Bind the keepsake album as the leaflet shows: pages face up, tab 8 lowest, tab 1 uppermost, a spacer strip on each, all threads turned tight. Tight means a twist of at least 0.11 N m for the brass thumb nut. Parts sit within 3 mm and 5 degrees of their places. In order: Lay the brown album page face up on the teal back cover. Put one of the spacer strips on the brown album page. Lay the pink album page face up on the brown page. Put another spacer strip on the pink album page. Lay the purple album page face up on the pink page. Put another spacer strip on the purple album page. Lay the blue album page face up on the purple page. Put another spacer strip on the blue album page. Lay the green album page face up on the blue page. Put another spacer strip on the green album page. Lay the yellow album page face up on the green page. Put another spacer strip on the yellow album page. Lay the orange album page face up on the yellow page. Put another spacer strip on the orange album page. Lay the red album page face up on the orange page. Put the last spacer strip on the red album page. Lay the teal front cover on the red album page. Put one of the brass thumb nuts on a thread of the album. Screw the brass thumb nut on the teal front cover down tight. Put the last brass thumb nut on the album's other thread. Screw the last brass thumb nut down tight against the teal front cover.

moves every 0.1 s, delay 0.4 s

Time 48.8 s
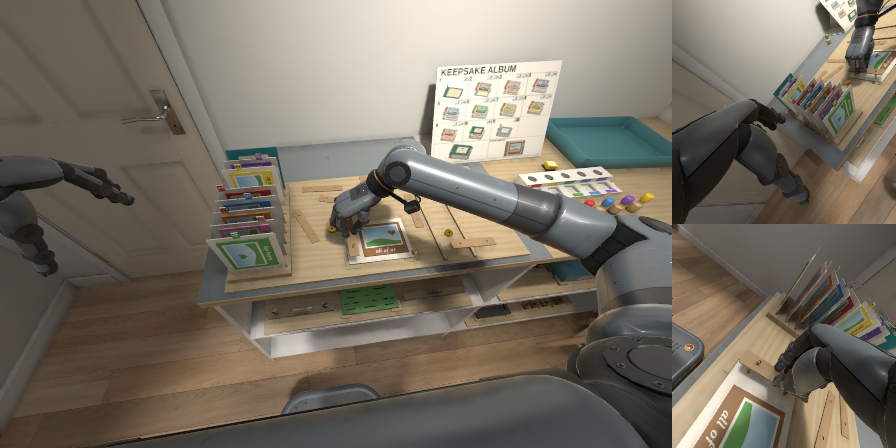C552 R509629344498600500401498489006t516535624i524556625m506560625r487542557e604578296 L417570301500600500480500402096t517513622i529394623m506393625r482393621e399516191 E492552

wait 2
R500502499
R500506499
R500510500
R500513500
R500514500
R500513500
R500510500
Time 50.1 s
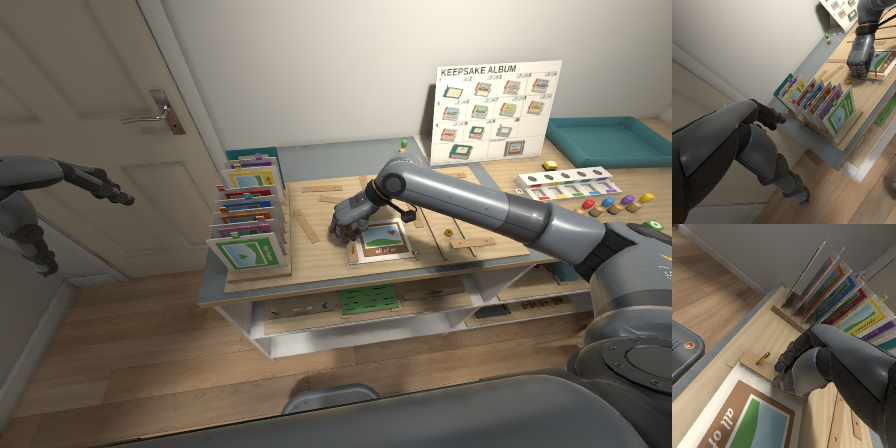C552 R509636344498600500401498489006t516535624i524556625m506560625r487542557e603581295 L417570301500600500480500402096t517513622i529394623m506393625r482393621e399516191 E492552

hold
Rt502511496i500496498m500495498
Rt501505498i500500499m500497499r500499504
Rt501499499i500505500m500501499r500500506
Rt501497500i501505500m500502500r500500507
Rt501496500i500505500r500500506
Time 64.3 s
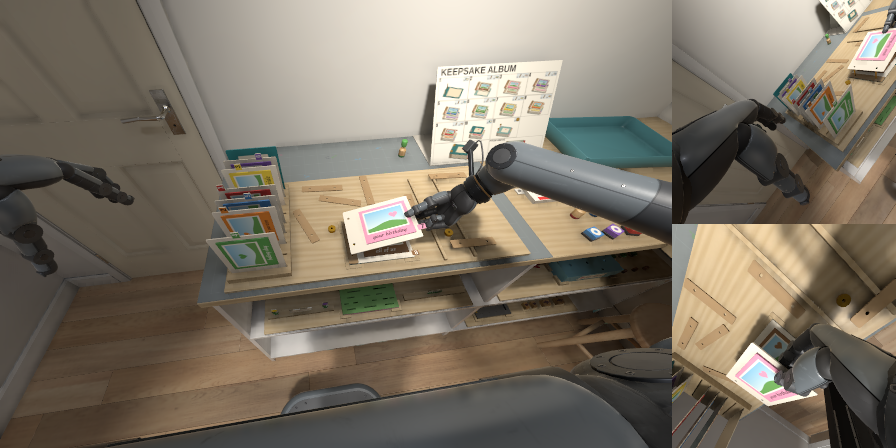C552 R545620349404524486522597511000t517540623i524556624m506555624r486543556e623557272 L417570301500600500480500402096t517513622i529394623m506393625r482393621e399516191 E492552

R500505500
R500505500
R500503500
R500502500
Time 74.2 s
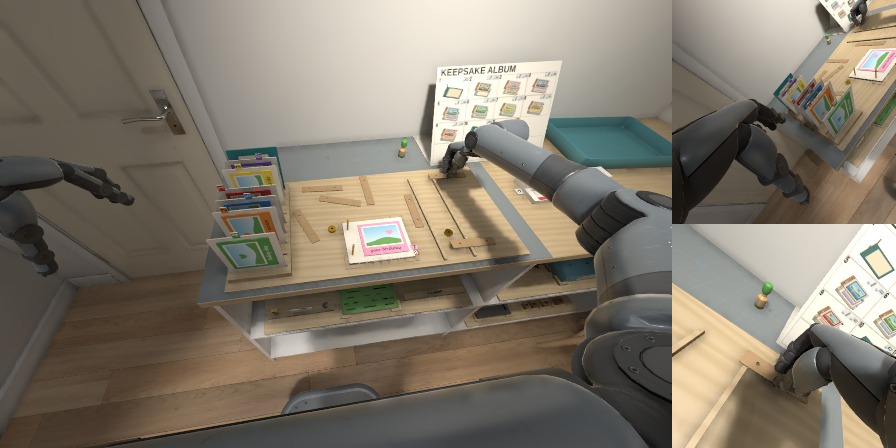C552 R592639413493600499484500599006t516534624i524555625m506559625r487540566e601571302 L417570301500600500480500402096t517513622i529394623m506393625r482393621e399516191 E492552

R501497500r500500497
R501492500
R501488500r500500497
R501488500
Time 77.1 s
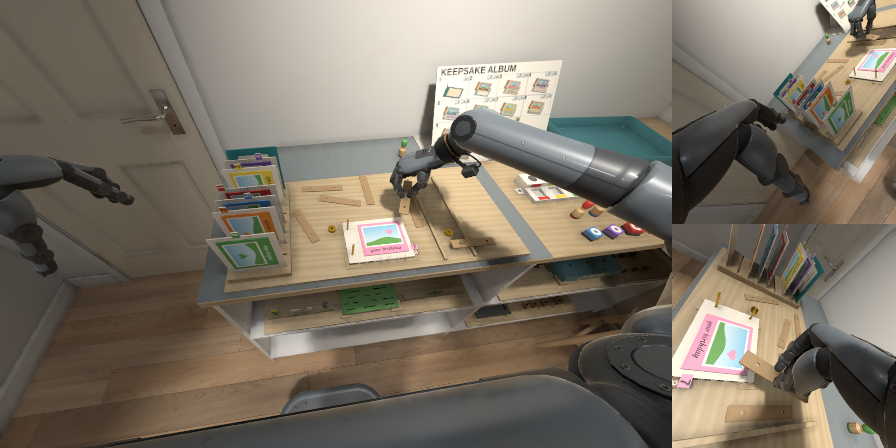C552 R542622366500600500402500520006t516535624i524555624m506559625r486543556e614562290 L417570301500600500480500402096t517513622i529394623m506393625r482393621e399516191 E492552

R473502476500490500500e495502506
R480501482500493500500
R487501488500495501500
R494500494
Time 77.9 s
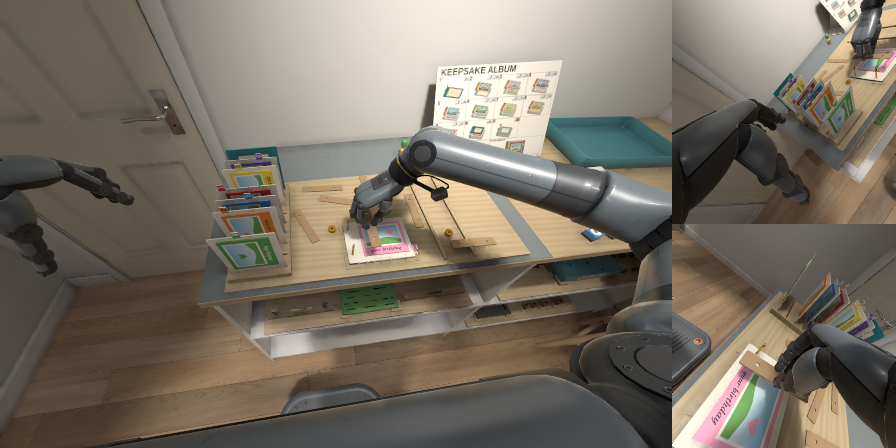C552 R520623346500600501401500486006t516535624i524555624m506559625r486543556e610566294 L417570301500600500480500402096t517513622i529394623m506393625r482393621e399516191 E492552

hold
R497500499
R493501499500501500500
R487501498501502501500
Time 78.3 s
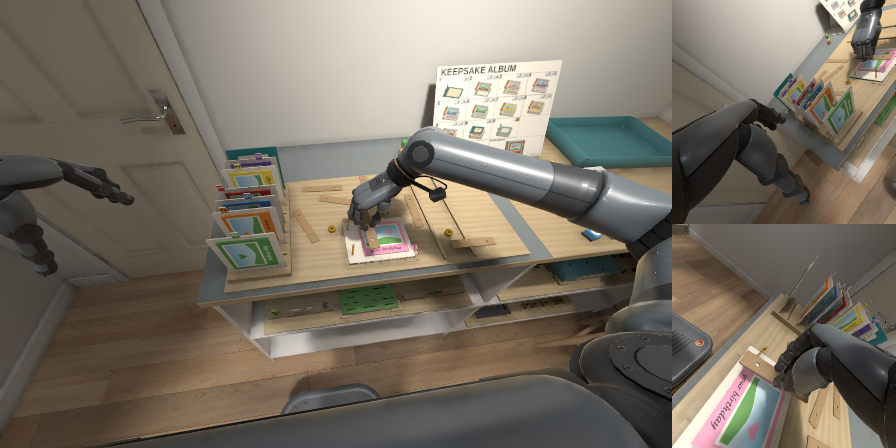C552 R519623346500600500401500485006t516535624i524555624m506559625r486543556e610566294 L417570301500600500480500402096t517513622i529394623m506393625r482393621e399516191 E492552

R483502497501503501500
R483502497
R485501498501501500500
R489501499501501501500
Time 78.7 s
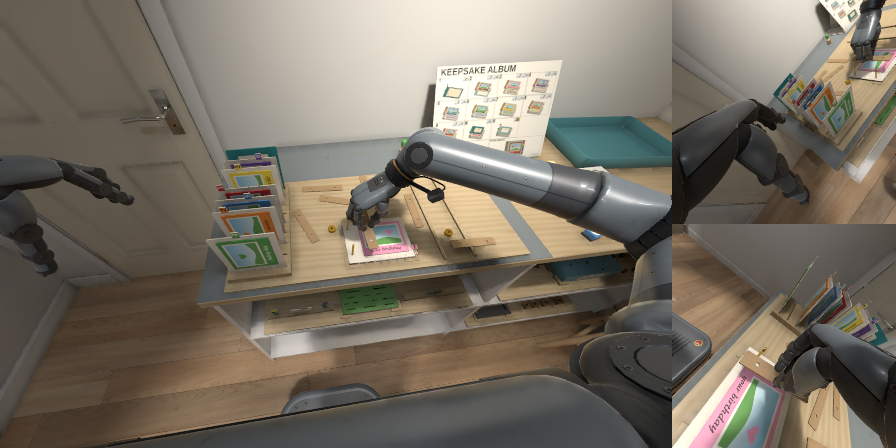C552 R518623345500600500401500486006t516535624i524555624m506559625r486543556e609566295 L417570301500600500480500402096t517513622i529394623m506393625r482393621e399516191 E492552

R492502499
hold
R498501499
hold
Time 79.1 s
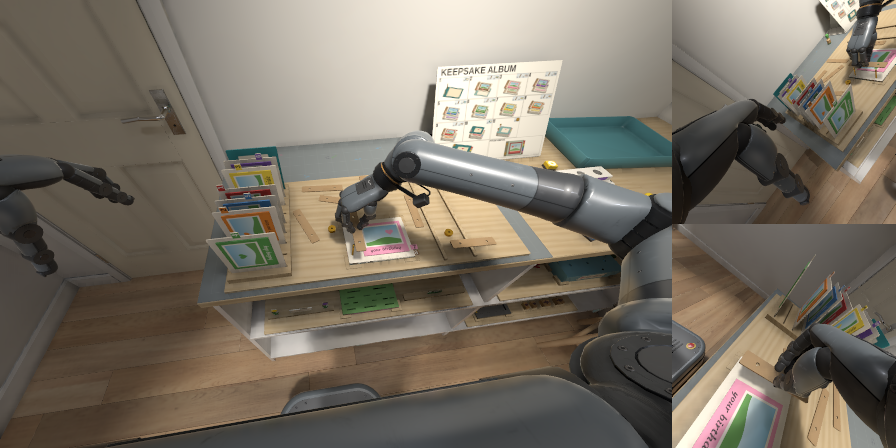C552 R510624344499600502401499489006t516535624i524555624m506559625r486543556e607569297 L417570301500600500480500402096t517513622i529394623m506393625r482393621e399516191 E492552

hold
hold
hold
hold
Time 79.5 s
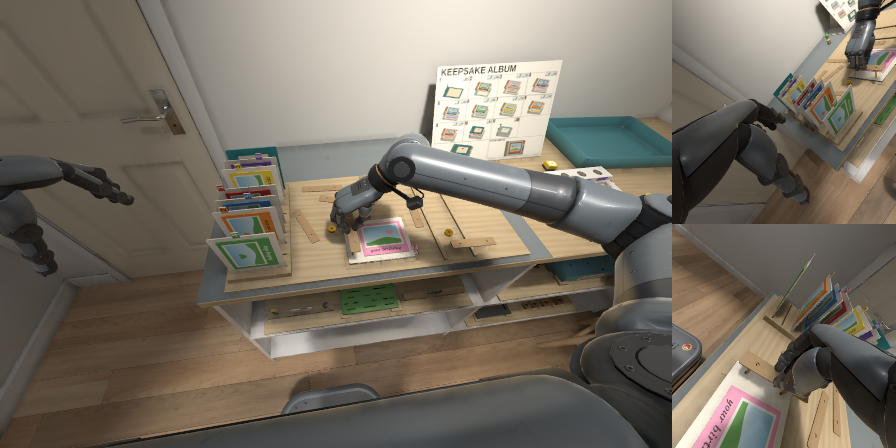C552 R509625344498600502401499490006t516535624i524555624m506559625r486543556e606569298 L417570301500600500480500402096t517513622i529394623m506393625r482393621e399516191 E492552

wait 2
R500501500
hold
R500502499
R500504499
R500505500
R500505500
R500504500
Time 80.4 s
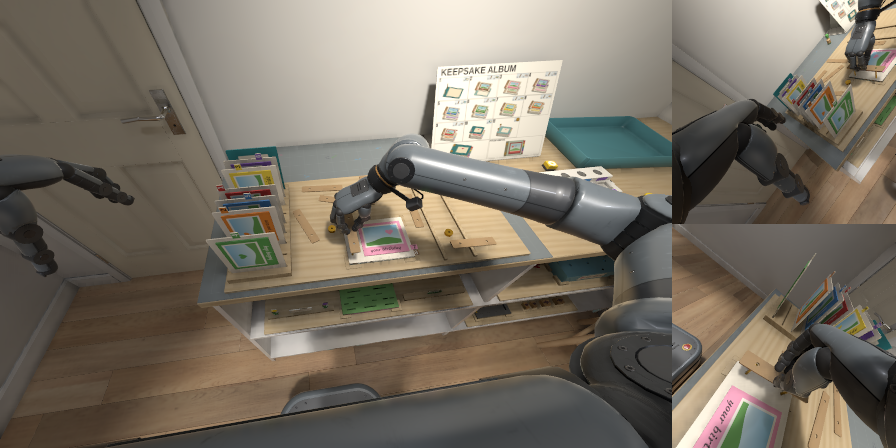C552 R509625344498600502401498489006t516535624i524555624m506559625r486543556e606570298 L417570301500600500480500402096t517513622i529394623m506393625r482393621e399516191 E492552

R500503500
R500503500
hold
R500502500
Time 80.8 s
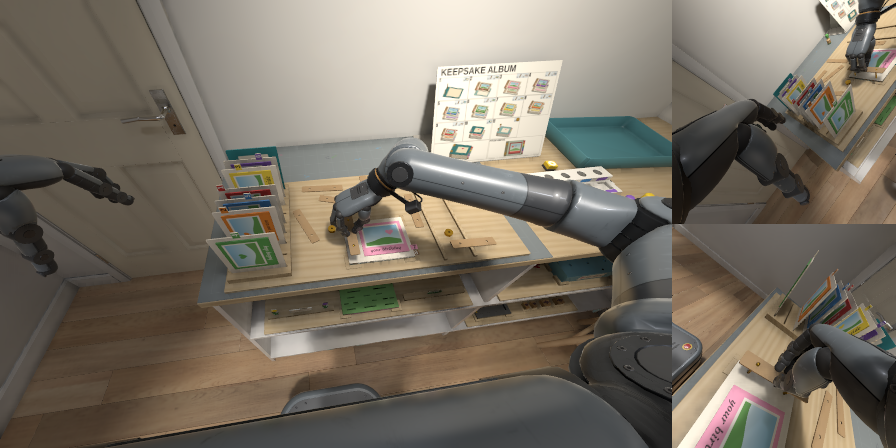C552 R509627344498600502401498489006t516535624i524555624m506559625r486543556e606570297 L417570301500600500480500402096t517513622i529394623m506393625r482393621e399516191 E492552

hold
hold
hold
hold
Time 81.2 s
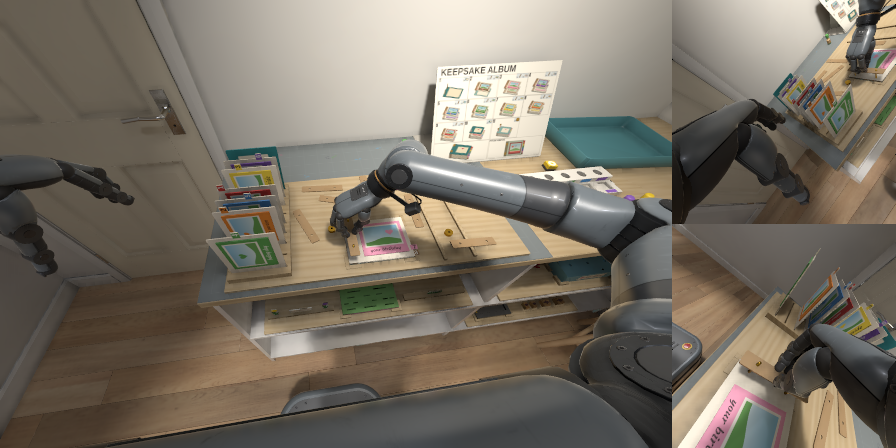C552 R509628344498600502401498489006t516535624i524555624m506559625r486543556e606571297 L417570301500600500480500402096t517513622i529394623m506393625r482393621e399516191 E492552

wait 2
R499500501
hold
R499501501
R498500500
R499500500500501500500
R500499500
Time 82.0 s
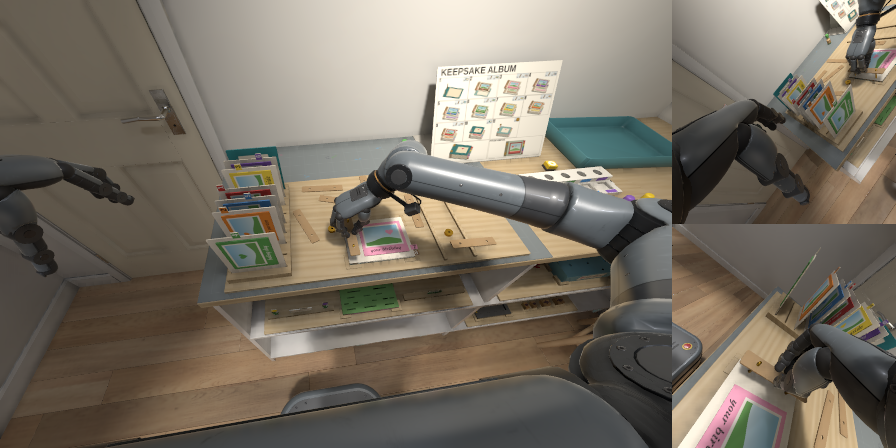C552 R508628344498600501401498489006t516535624i524555624m506559625r486543556e606571298 L417570301500600500480500402096t517513622i529394623m506393625r482393621e399516191 E492552

hold
hold
hold
hold
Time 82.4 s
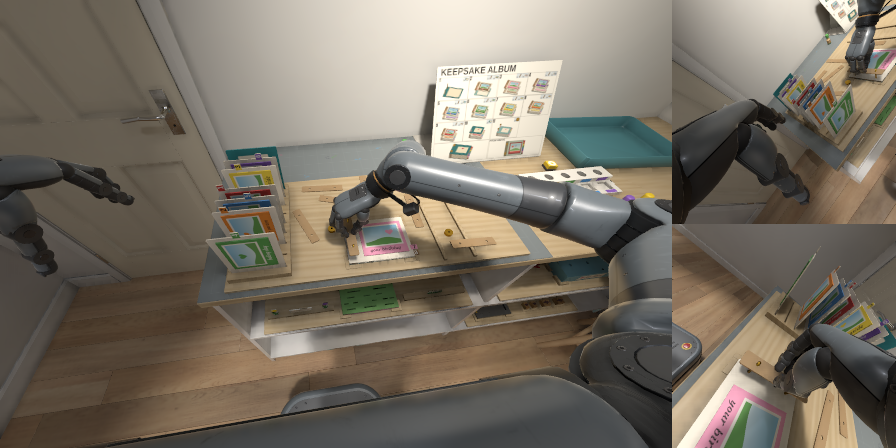C552 R508629344498600502401499490006t516535624i524555624m506559625r486543556e605571298 L417570301500600500480500402096t517513622i529394623m506393625r482393621e399516191 E492552

hold
R500503500
R500505500
R500509499
R500511499
R500512500
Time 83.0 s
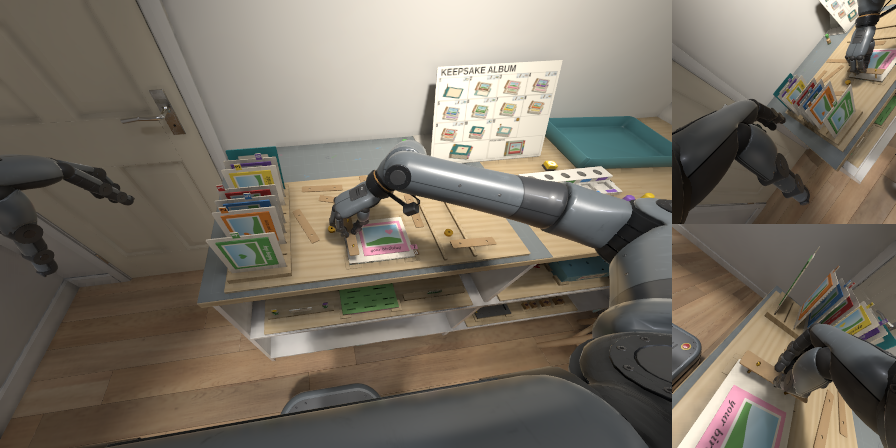C552 R508629344498600502400499490006t516535624i524555624m506559625r486543556e605571298 L417570301500600500480500402096t517513622i529394623m506393625r482393621e399516191 E492552

R500512500
R500510500
R500506500
R500503500
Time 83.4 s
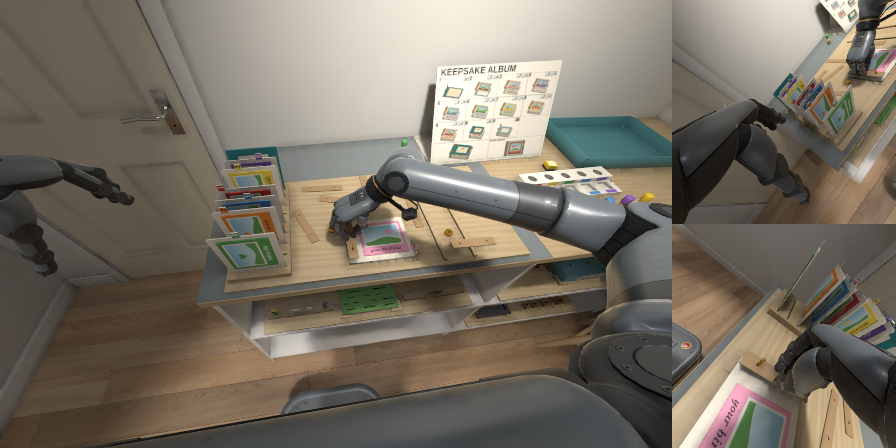C552 R508632344498600502400498490006t516535624i524555624m506559625r486543556e605573297 L417570301500600500480500402096t517513622i529394623m506393625r482393621e399516191 E492552

hold
hold
hold
Rt502511496i500497498r500499501
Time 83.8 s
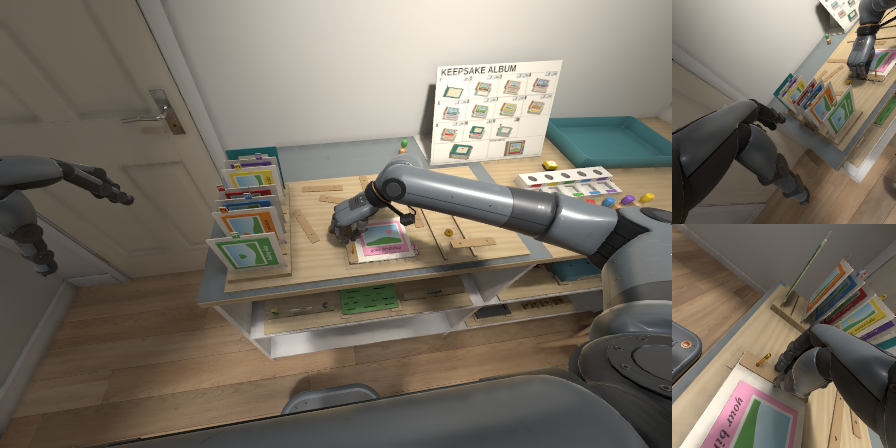C552 R508636344498600501400498490006t516535624i524555624m506559625r486543556e605575297 L417570301500600500480500402096t517513622i529394623m506393625r482393621e399516191 E492552

Rt502506498i500501500m500497499r500498504
Rt501499499i500505500m500501499r500498506
Rt501497500i501506501m500502500r500497507
Rt501497500r500498507
Rm500502500r500500505
R500498500i500501500m500501500
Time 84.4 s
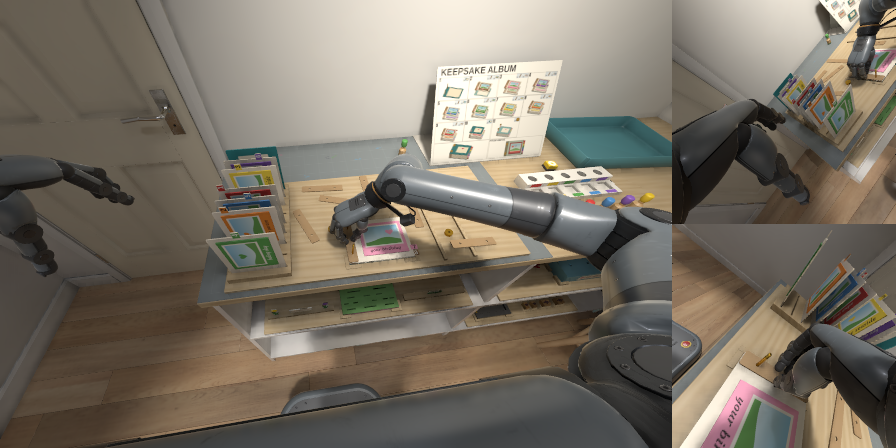C552 R508636344498600502400498490006t516535624i524555624m506559625r487542557e605575297 L417570301500600500480500402096t517513622i529394623m506393625r482393621e399516191 E492552

R500496500
R501490500
R500482500
R499472501500501500500e503485503
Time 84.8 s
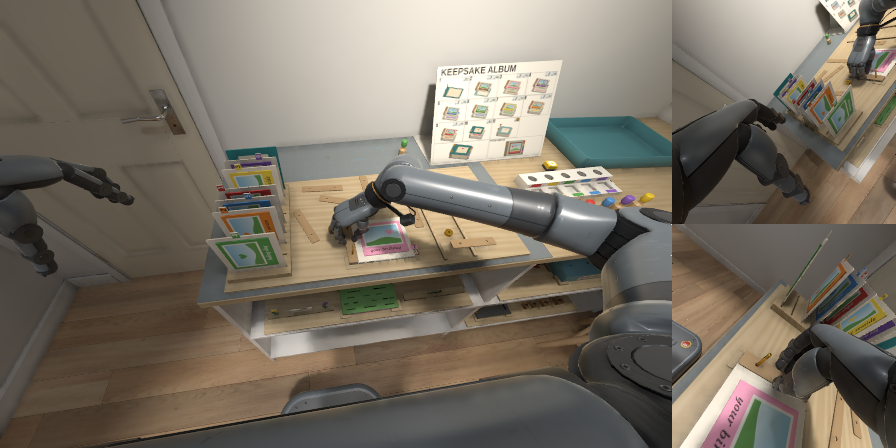C552 R508636344498600502400499490013t517532624i525561625m506561625r487540566e605575297 L417570301500600500480500402096t517513622i529394623m506393625r482393621e399516191 E492552

R497464502500505499500
R493461506500511499500
R487462509499518500500
R483465513499524500500
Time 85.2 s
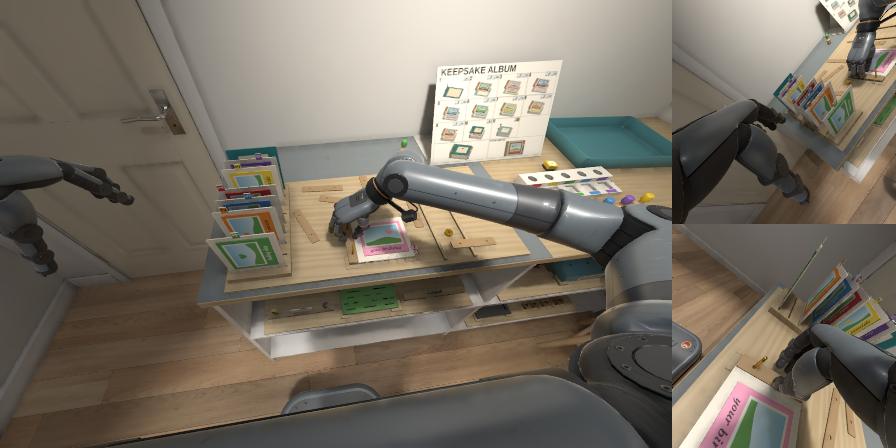C552 R508630344498600502400498490013t517532624i525562625m506562625r487541567e606571298 L417570301500600500480500402096t517513622i529394623m506393625r482393621e399516191 E492552

R481468515500528500500
R479469516500530500500
R479469516500531500500
R478470517500531500500
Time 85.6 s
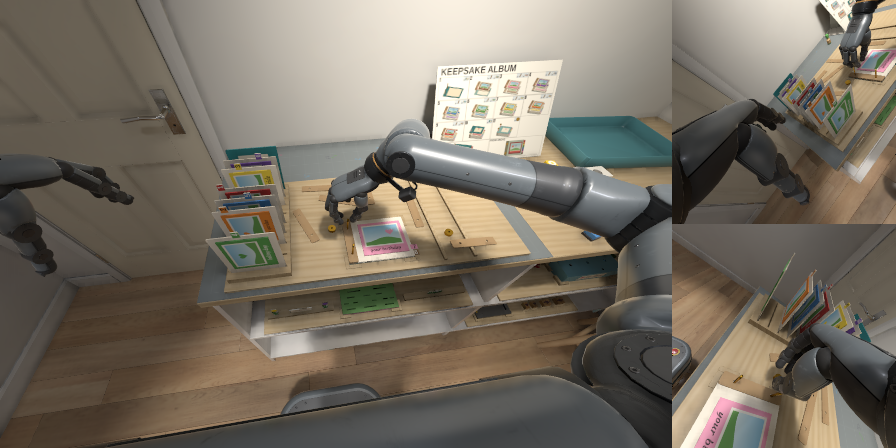C552 R505616346499600501400499506013t517532624i525562625m506562625r487541567e606566299 L417570301500600500480500402096t517513622i529394623m506393625r482393621e399516191 E492552

R477472517501530500500
R473476518501528500500
R468482520501526500500
R463490522502523500500
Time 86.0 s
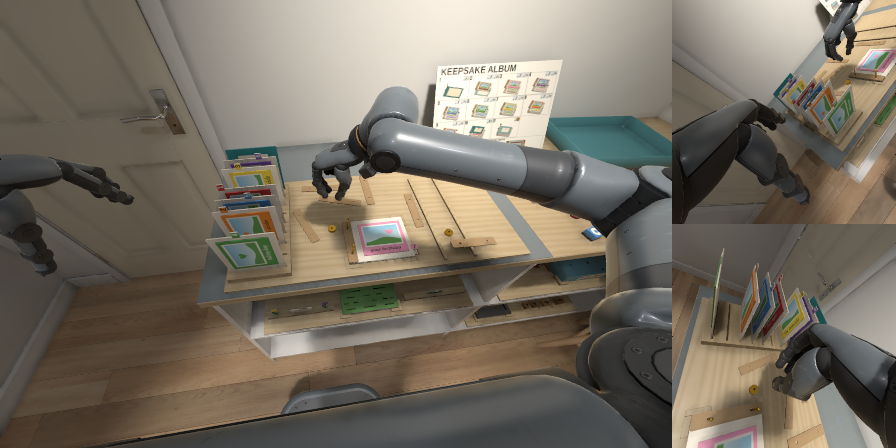C552 R496602353500600500412500548013t517532624i525562625m506562625r487541567e600563305 L417570301500600500480500402096t517513622i529394623m506393625r482393621e399516191 E492552

R458496523502520500500
R456499524503518501500e447496516
R455500524503518501500e444493512
R457499523503517501500
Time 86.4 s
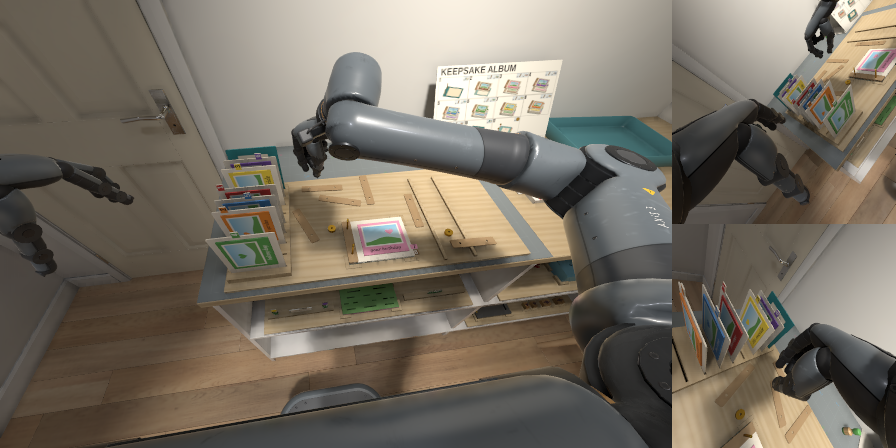C552 R485591361499600500439499580013t517532624i525562625m506562625r487541567e586562314 L417570301500600500480500402096t517513622i529394623m506393625r482393621e399516191 E492552

R459499522503516501500
R466500518502513500500
R476501513502510500500
R487501507501506501500
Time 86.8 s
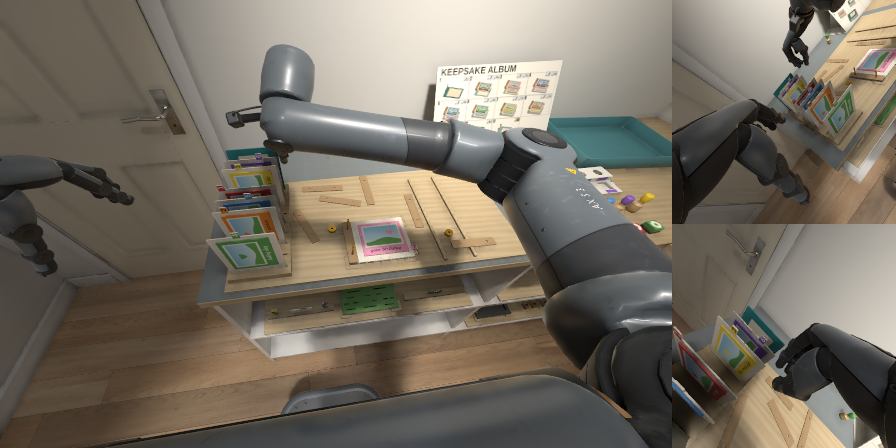C552 R464590372499600503468496595013t517532624i525562625m506562625r487541567e557560322 L417570301500600500480500402096t517513622i529394623m506393625r482393621e399516191 E492552

hold
R501500501501500500500
hold
hold
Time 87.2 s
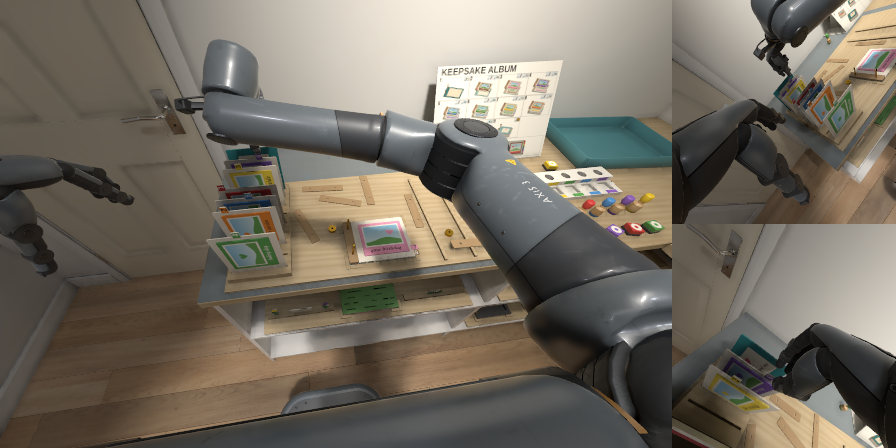C552 R451590379499600506485494599013t517532624i525562625m506562625r487541567e541557321 L417570301500600500480500402096t517513622i529394623m506393625r482393621e399516191 E492552

hold
R497502499
R495504498
R492506497
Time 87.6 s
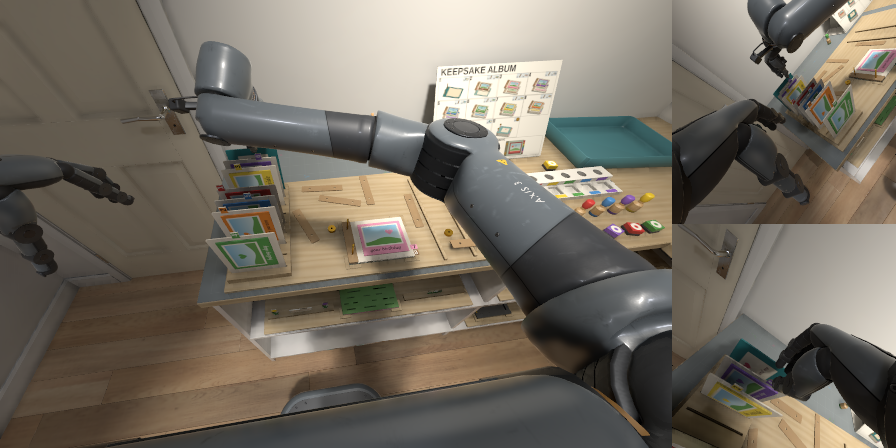C552 R450590379499600507486493599013t517532624i525562625m506562625r487541567e540557321 L417570301500600500480500402096t517513622i529394623m506393625r482393621e399516191 E492552

R491509497
R493512498501499501500
R495514499
R498514500
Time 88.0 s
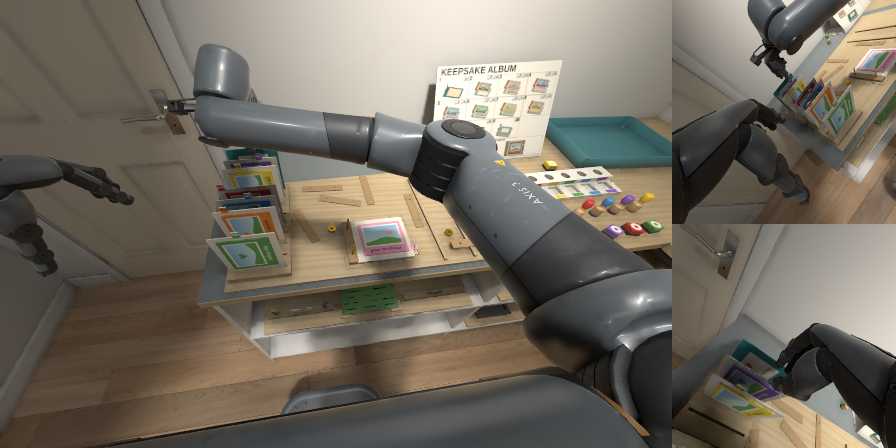C552 R449591379499600507486493599013t517532624i525562625m506562625r487541567e539558321 L417570301500600500480500402096t517513622i529394623m506393625r482393621e399516191 E492552

R500513500
R501512500
R500510500e501501500
R500509500
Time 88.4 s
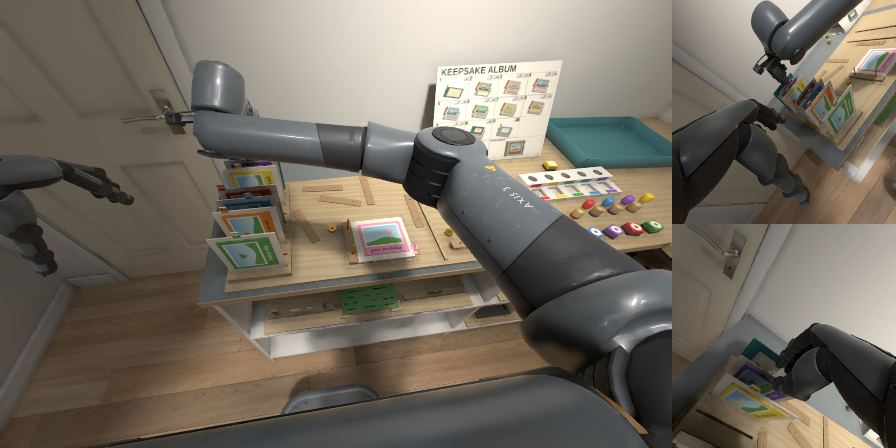C552 R446595378499600507485493599013t517532624i525562625m506562625r487541567e537560320 L417570301500600500480500402096t517513622i529394623m506393625r482393621e399516191 E492552

R501507501
R501506500
R500503500
hold
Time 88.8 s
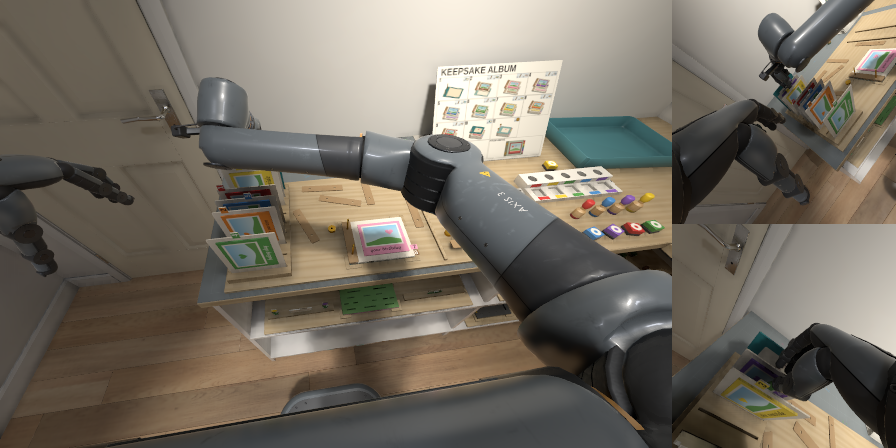C552 R446601378498600507485493599013t517532624i525562625m506562625r487541567e537562320 L417570301500600500480500402096t517513622i529394623m506393625r482393621e399516191 E492552

R500501500
hold
hold
Rt500504500i500497500m500497500
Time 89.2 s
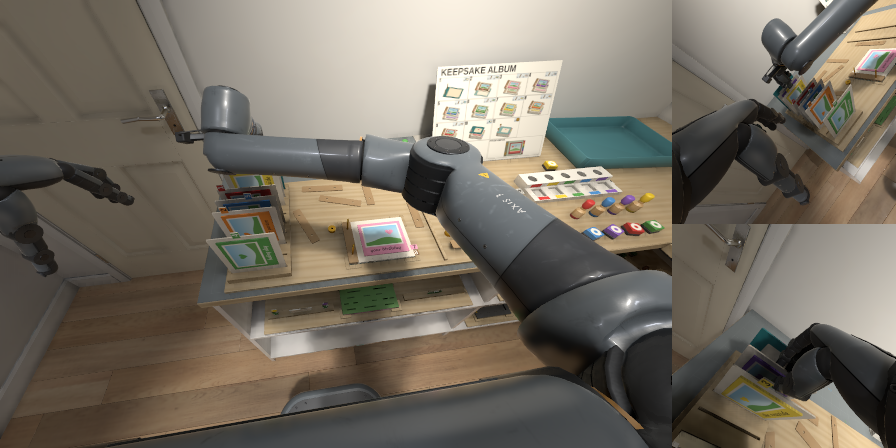C552 R446603378498600507485493599013t517532624i525562625m506562625r487541567e537563319 L417570301500600500480500402096t517513622i529394623m506393625r482393621e399516191 E492552

Rt500506500i499495500m500495500
Ri499494500m500495500
Rt500505500i499494500m500494500
Rt500505500i499494500m500494500
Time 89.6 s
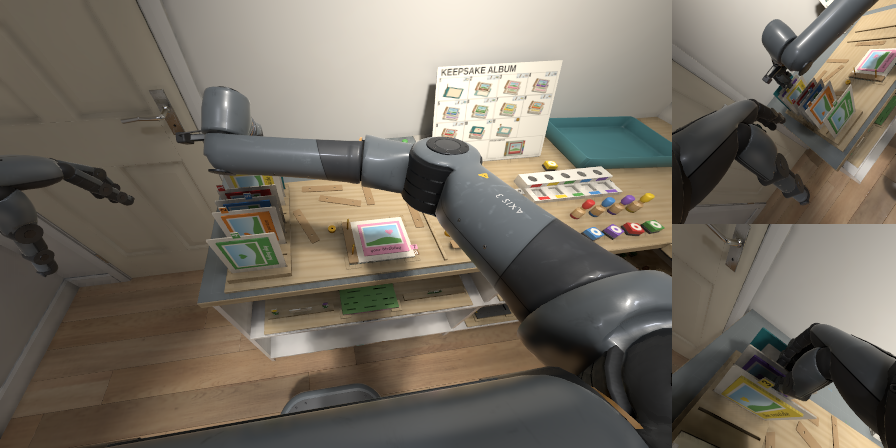C552 R446603378498600507485493599013t517532624i525562625m506562625r487541567e537563319 L417570301500600500480500402096t517513622i529394623m506393625r482393621e399516191 E492552

Rt500501499i500498499m500497499
Rt501512495i500494497m500496497r500500499
Rt503523490i499490495m500492494r500500497
Rt504530486i499486494m500488493
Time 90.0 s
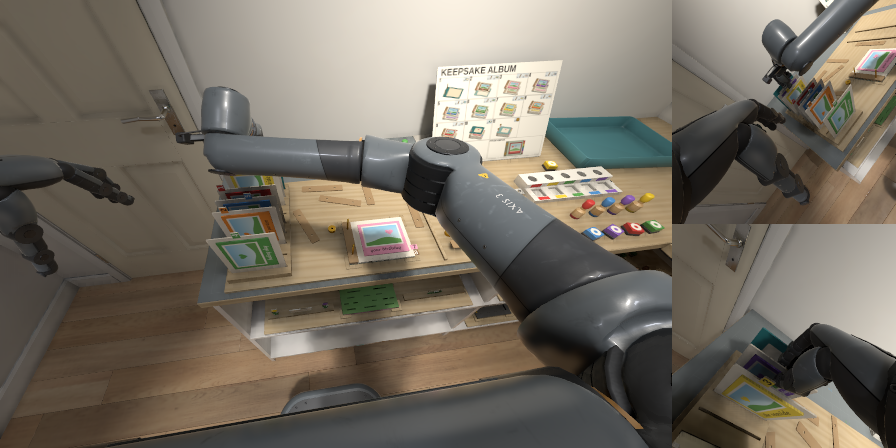C552 R446603378498600507485492599002t517537624i524556625m506556625r487541567e537563319 L417570301500600500480500402096t517513622i529394623m506393625r482393621e399516191 E492552

Rt504528488r500500497
Rt504527488r500500497
Rr500500497
R500499500i499485494r500500497
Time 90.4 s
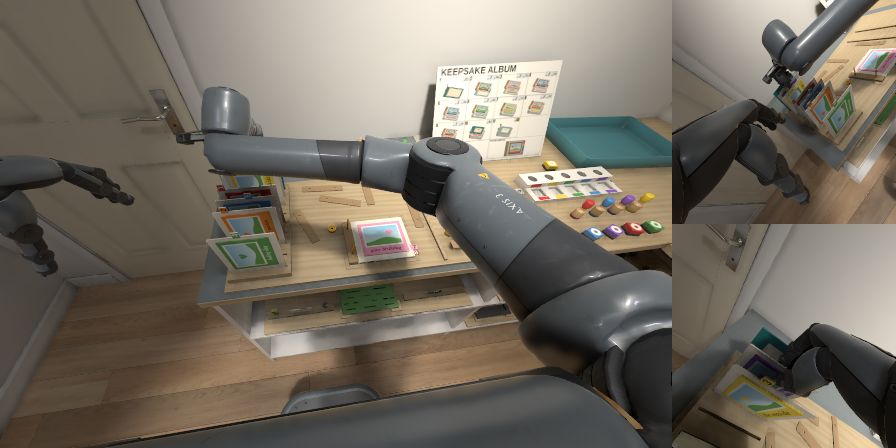C552 R446604378498600507485493599000t516539623i524555625m506555624r487541565e538563319 L417570301500600500480500402096t517513622i529394623m506393625r482393621e399516191 E492552

R500495499
R500490499r500501497
R501485499
R501481498
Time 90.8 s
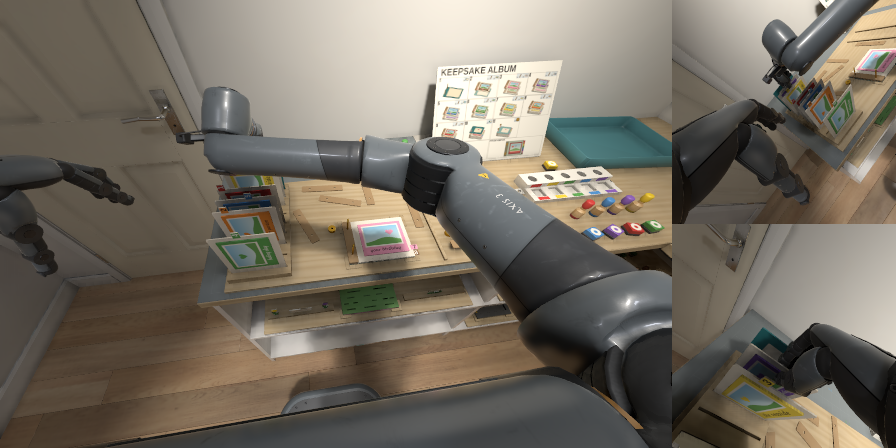C552 R446603378498600507485492599000t516539623i524555625m506555624r487541561e538563319 L417570301500600500480500402096t517513622i529394623m506393625r482393621e399516191 E492552

R500483498r500501498
R500488499
R500493500
hold
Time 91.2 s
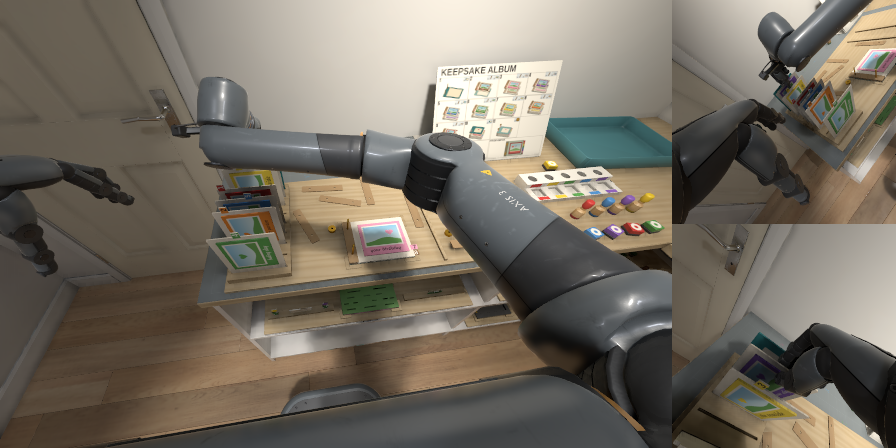C552 R446599378498600508485492599000t516539623i524555625m506555624r487542558e538562320 L417570301500600500480500402096t517513622i529394623m506393625r482393621e399516191 E492552

hold
hold
R508499500
R517498502
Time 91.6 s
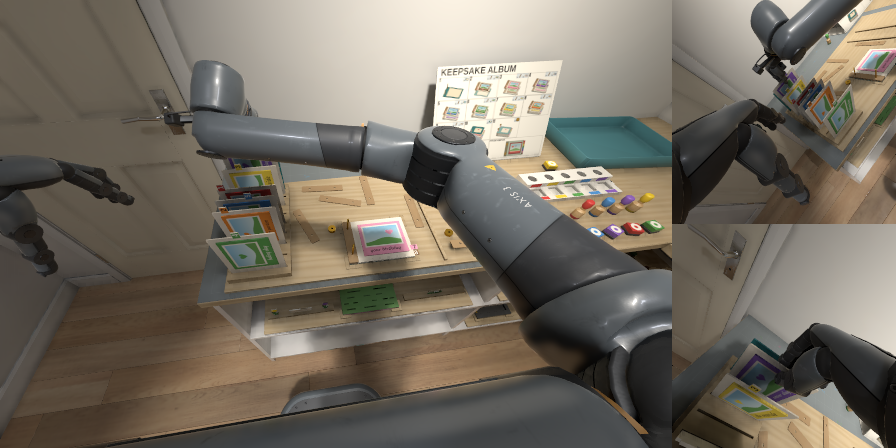C552 R446594378498600507485492599000t516539623i524555625m506555624r486542557e538560320 L417570301500600500480500402096t517513622i529394623m506393625r482393621e399516191 E492552

R530495505e527500505
R540493506e536498505
R548492507e542499503
R550491507499500500500e543500500
R548492507498502500500e540500497
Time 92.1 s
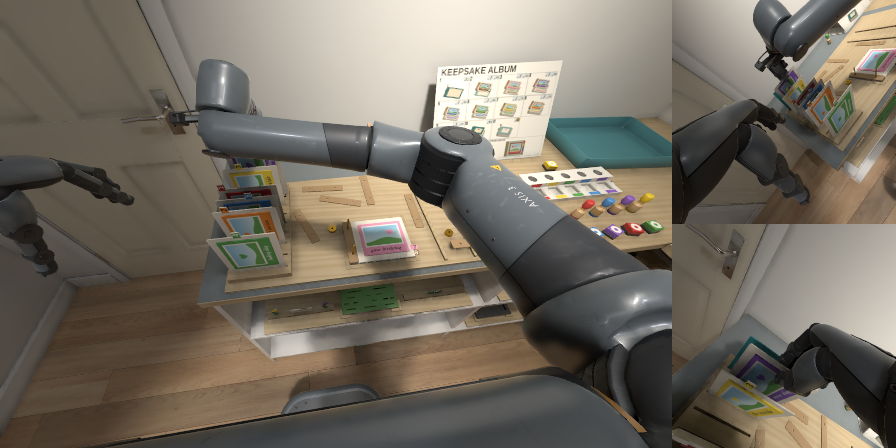C552 R449594378498600508485492599000t516539623i524555625m506555624r486542556e541560321 L417570301500600500480500402096t517513622i529394623m506393625r482393621e399516191 E492552

R544492506497503502500e535498496
R537490504494505504500e528499495
R531490503491508505500e519499496
R526491502490511506500e513499497
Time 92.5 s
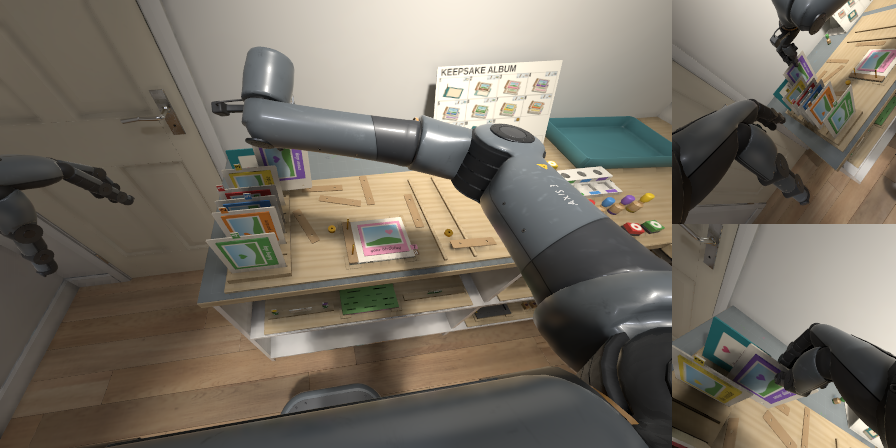C552 R468590381498600508485492599000t516539623i524555625m506555624r486542556e559560322 L417570301500600500480500402096t517513622i529394623m506393625r482393621e399516191 E492552

R524492501489512507500e512499497
R523494500489512508500e513500496
R524497499489512508500
R525500498489512508500
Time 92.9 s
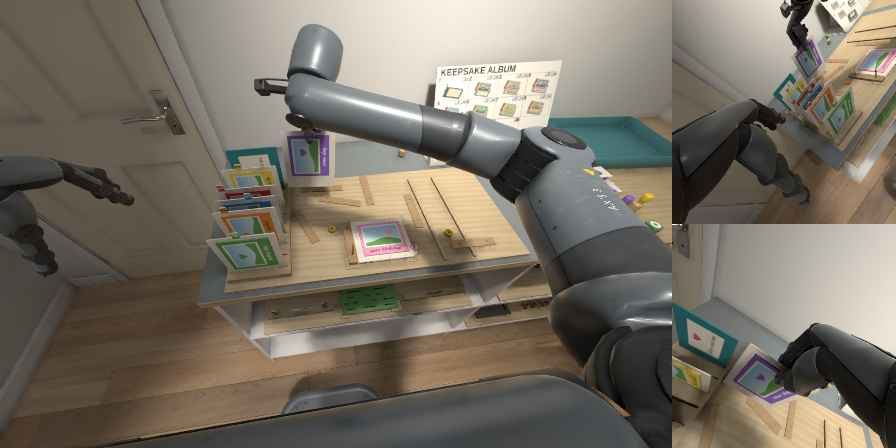C552 R486586383492600498495501600000t516539623i524555625m506555624r486542556e573560319 L417570301500600500480500402096t517513622i529394623m506393625r482393621e399516191 E492552

R525501497489512508500
R526503497489513508500t505526488i499484493
R525505496489512508500
R525506495489512508500
